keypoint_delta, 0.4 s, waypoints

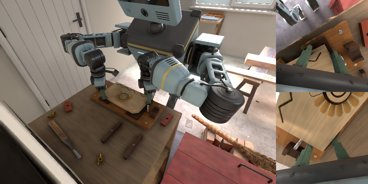R -195 475 558, 1 100 2, 20 1 -98, 52. L 42 473 520, 1 100 0, 20 0 -98, 52. Base. Camera 532, -1 64 77, 100 2 0

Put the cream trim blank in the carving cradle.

R500505493518499499517498508 L491494501505502510507499502 B500500500
